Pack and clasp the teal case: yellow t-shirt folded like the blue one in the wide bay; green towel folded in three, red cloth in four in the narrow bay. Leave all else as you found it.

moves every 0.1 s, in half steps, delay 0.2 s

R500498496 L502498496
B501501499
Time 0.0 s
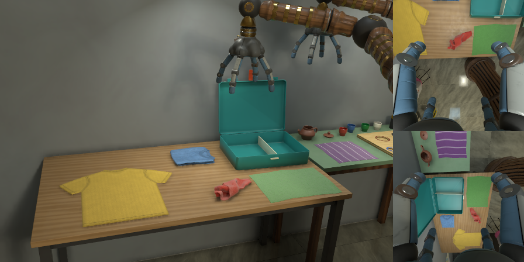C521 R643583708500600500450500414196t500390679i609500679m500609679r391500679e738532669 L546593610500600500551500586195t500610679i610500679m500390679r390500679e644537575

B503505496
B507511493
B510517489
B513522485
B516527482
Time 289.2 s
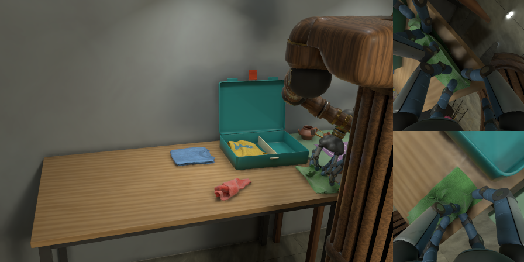C521 R654713672461592490589540523000t500493677i558500679m498512679r455500679e761584661 L663713634454585525588539529021t500524678i535500679m500483679r387500677e603608636

hold
hold
hold
hold
L498498498
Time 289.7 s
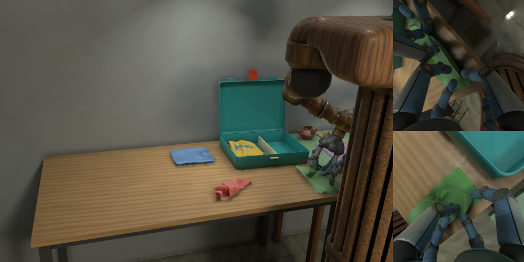C521 R654713672461592490589540523000t500493677i558500679m498512679r455500679e761584661 L663713634454585525588539529020t500522679i535500679m500483679r387500677e603608636

hold
hold
hold
Rt500489502m502507501
hold
Rt500493501
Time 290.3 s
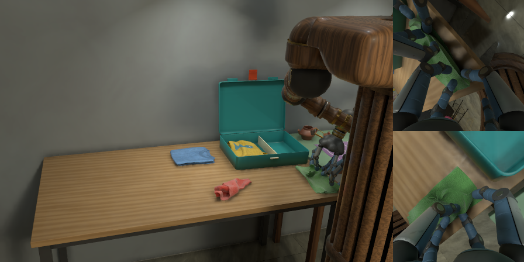C521 R654713672461592490589540523001t500492677i558500679m498512679r455500679e761584661 L663713634454585525588539529020t500522679i535500679m500483679r387500677e603608636

Rt500500499m500504500
Rt500500499m500502499
Rt500498501
hold
hold
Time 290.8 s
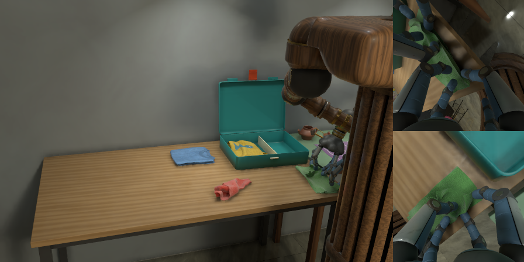C521 R654713672461592490589540523016t500483678i558500679m500519679r455500679e761584661 L663713634454585525588539529020t500522679i535500679m500483679r387500677e603608636

hold
R506498500 L506498500
R516498502 L514498502
R522496505 L520496503
R524492505 L522496503
R516482502500500496500 L518492502502500498500
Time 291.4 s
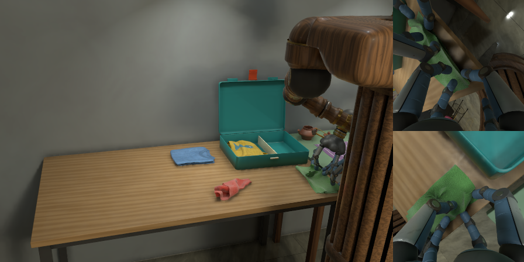C521 R657713673461592490589540523018t500482679i558500679m500519679r455500679e763583659 L665713635454585525588539529020t500522679i535500679m500483679r387500677e606608635

R506470500500502492500 L510486500502500494500
R498464500502502490500 L504474498502500492500
R496462498502502488500 L500464496502502492500
R494466498502506488500 L500464494502502492500
R492470498500508488500 L500470494502498490500
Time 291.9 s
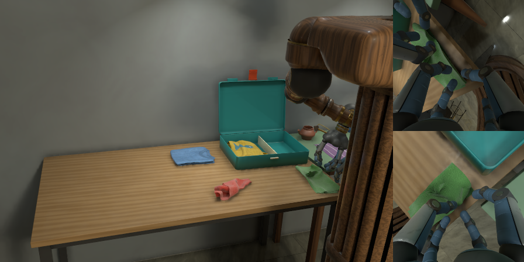C521 R660706674467594492591534522018t500482679i558500679m500519679r455500679e762574661 L669708636459587526590534529020t500522679i535500679m500483679r387500677e605604637

R488474498500508488500 L496474494502496490500
R484478496502508488500 L490476492502496490500
R480478495502508488500 L486478490504496490500
R476478495502508490500 L484480490504496490500e464500505
R474480493502508490500 L480482489502496490500
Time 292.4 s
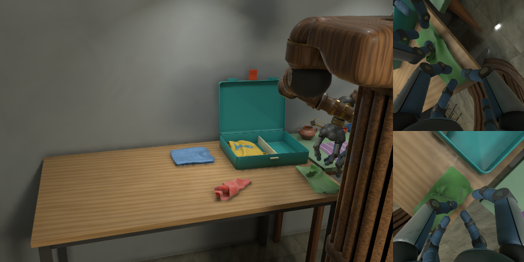C521 R657699674477597495596523515018t500482679i558500679m500519679r455500679e755568666 L668701634466590528592524532020t500522679i535500679m500483679r387500677e597601639

R472482491500508488500 L478482489502496490500
R468484491500508488500 L474482489504496490500
R466488491502508488500 L470486487504496490500
R466492491502508490500 L472490487502496490500
R468494493502506490500 L474494487502496492500
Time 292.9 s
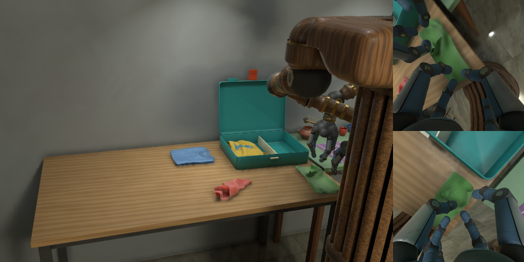C521 R649695672487599498599513508018t500482679i558500679m500519679r455500679e743565671 L662696631475592530592514536020t500522679i535500679m500483679r387500677e585600640

R474496493500504492500 L478496489502496494500
R482496494500504496500 L484496492
R490498496
L498498496500500500500
hold
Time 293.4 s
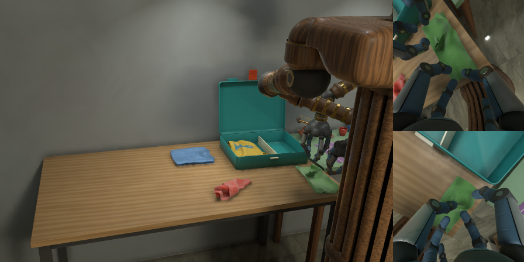C521 R644694671493600499600507503018t500482679i558500679m500519679r455500679e735566674 L657695630478593531592509538020t500522679i535500679m500483679r387500677e578600640

hold
Rt500491499i489500500m500507500r508500501
Ri492500502
Rt500490498i492500502m500507500r509500500
Rt500490498i491500500m500507499
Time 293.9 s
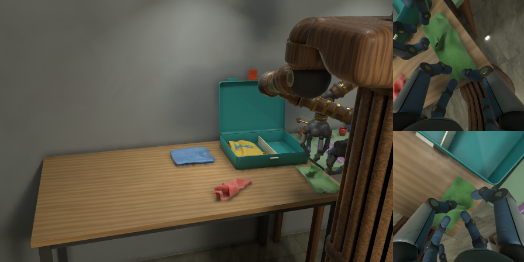C521 R644694671493600499600507503028t500476678i551500680m500524679r460500680e735566675 L657695629479593531592509538020t500522679i535500679m500483679r387500677e578600640

Rt500487500i489500499m500508500
Rt500484501i488500498m500508500
Rt500482502i491500499m500505501
Rt500481501
Rt500485500
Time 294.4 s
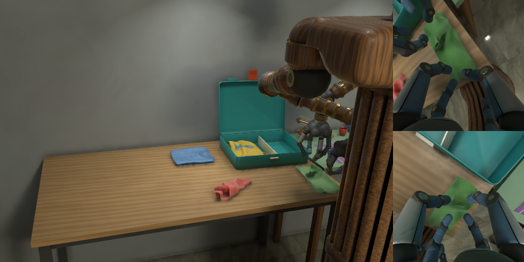C521 R644694671493600499600507503059t500455678i537500679m500534678r465500679e735566675 L657695629479593531592509538020t500522679i535500679m500483679r387500677e578600640

Rt500491500
hold
hold
R500500494500502496500 L496502500
R500502492500504494500 L492506500502502498500
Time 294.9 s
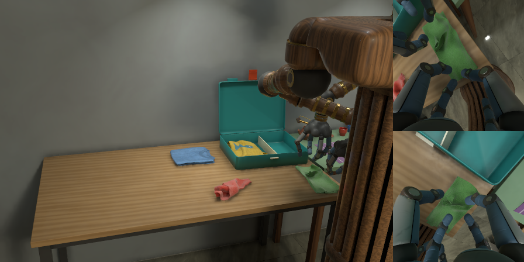C521 R644694671493600499600507503075t500440679i535500679m500534679r465500679e735566675 L657695629479593531592509538020t500522679i535500679m500483679r387500677e578600640

R500504492500508492500 L490510500
R502504490498510490500 L488512500500502496500
R504506488498510486500 L486516502500502496500
R504506488498510486500 L486518502502504496500
R504506488498512486500 L488518502502504496500
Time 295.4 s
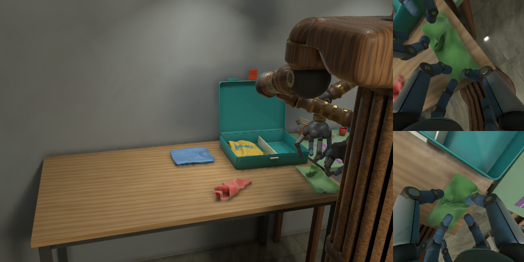C521 R645696669503600498600497495075t500440679i535500679m500534679r465500679e729566676 L654699630482593532593506537020t500522679i535500679m500483679r387500677e574601639

R502508488496512486500 L488518500500502496500
R504508488496512486500 L488518502500502496500
R504508488498512486500 L490520500502504496500
R504508486498512486500 L492520500502504496500
R504506486498512486500 L496520498500502496500
